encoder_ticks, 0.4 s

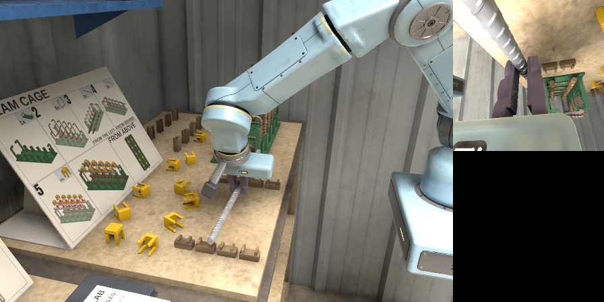R joints -55 48 -40 96 -5 63 89, 536 199 92, 0 -35 -94, 100 -1 0, 11. Torso joints 543. Base. Camera 376 880 468, 24 -89 -39, -97 -26 0
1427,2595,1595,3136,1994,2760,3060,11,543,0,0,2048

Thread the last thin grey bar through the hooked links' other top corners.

1478,2539,1592,3050,1946,2882,2978,0,543,0,0,2048
